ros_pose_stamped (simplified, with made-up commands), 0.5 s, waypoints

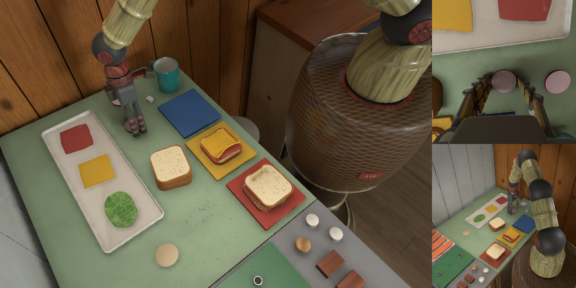R -28 -682 19, 0 0 -100, -86 -51 0, 70. Base. Camera 616 -441 759, -59 2 -80, 4 100 0
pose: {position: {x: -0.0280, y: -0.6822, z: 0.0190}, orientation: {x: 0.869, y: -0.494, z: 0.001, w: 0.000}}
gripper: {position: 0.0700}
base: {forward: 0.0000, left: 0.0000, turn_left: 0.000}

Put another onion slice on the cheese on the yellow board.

pose: {position: {x: -0.0275, y: -0.6819, z: 0.0149}, orientation: {x: 0.869, y: -0.494, z: 0.002, w: 0.004}}
gripper: {position: 0.0503}
base: {forward: 0.0000, left: -0.0002, turn_left: 0.000}
